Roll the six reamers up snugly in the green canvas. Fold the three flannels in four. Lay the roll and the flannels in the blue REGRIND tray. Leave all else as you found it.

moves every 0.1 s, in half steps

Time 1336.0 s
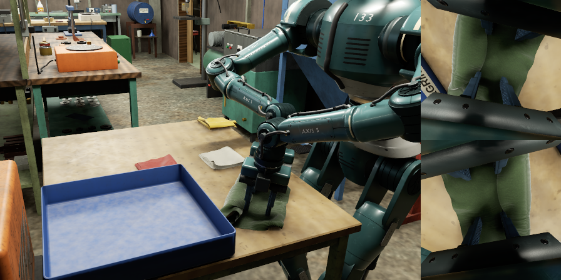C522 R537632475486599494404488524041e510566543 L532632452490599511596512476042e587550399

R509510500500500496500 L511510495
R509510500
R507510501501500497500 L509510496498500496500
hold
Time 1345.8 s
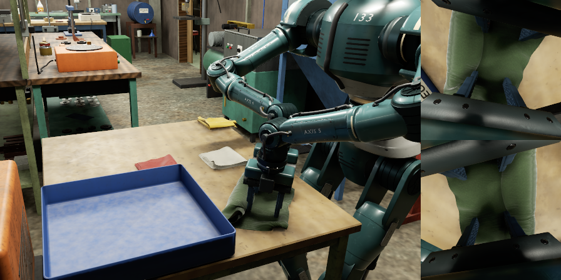C522 R540632474490599494403492524057e511567542 L535632451495599510597508476056e588549398

L507510496
R504510500 L507510496
R506512499501500497500 L507510496
R509510500 L507510496
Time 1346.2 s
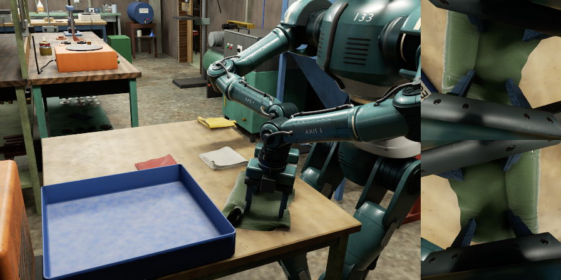C522 R541632474491599494403493524070e511567542 L536632451495599510597507476070e588549398

R511510499 L510510497499500498500
R511510499 L510510497
R509510500499500498500 L510510497
R509508500
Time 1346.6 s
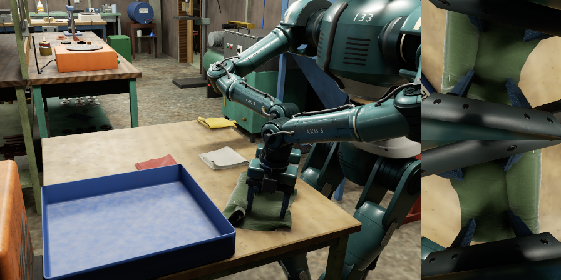C522 R542632474492599493403493524070e511568542 L537632450495599510597507475070e589549397

R506508499 L507510496501498497500
hold
hold
hold
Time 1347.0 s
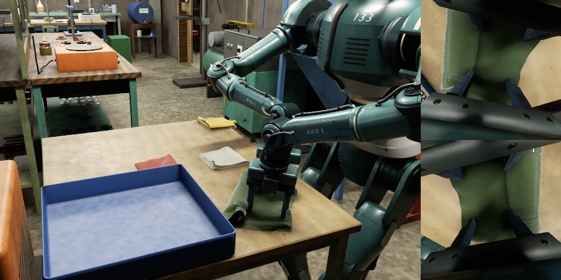C522 R543632473492599493403494524070e511568542 L537632450496599510597506476070e589549397

hold
hold
hold
hold
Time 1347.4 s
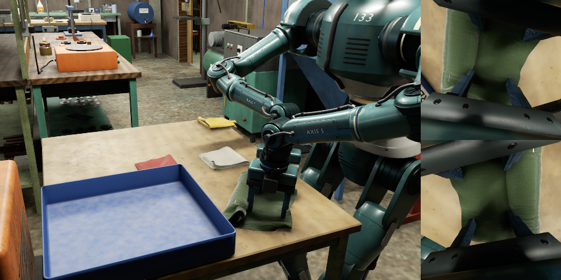C522 R543632473492599493403494524070e511568542 L537632450496599510597506476070e589549397

hold
hold
hold
hold
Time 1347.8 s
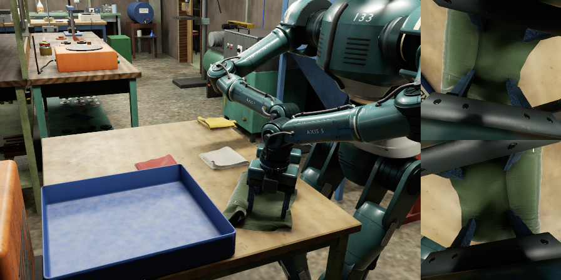C522 R543632473492599493403494524070e511568542 L537632450496599510597506476070e589549397

R503508501
hold
hold
hold
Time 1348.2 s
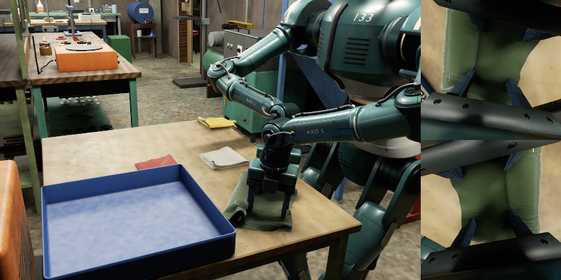C522 R543632473492599493403494524070e511568542 L537632450496599510597506476070e589549397

hold
hold
hold
hold
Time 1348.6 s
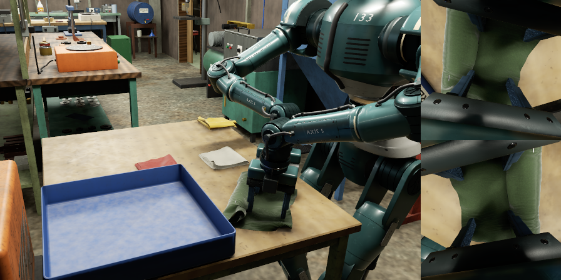C522 R543632473492599493403494524070e511568542 L537632450496599510597506476070e589549397

hold
hold
hold
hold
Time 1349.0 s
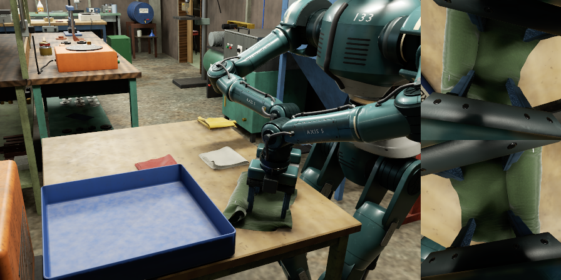C522 R543632473492599493403494524070e511568542 L537632450496599510597506476070e589549397

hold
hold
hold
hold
